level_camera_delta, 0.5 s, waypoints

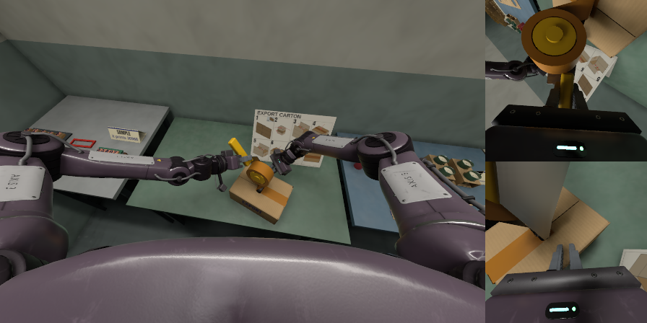R 121 726 387, -62 76 -22, -34 0 94, 11. L 16 560 375, 73 45 50, -67 62 41, 22. Base. Camera 846, 0 84 54, 100 0 0

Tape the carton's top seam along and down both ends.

R500508499500500499499 L436519539492500487478 B500500500
